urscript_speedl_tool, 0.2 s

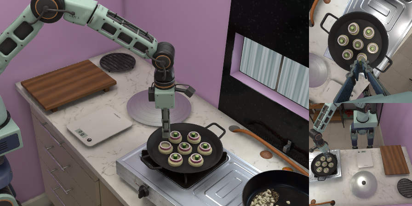R 54 904 1137, 6 100 1, -2 1 -100, 12. Base. Camera 1101, 1 57 82, 100 -2 0

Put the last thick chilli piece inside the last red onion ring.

speedl(in_tool([0.002, 0.011, 0.011, 0.00, 0.00, 0.00]), a=5)
rq_move(233)
set_base([0.000, 0.000, 0.00])
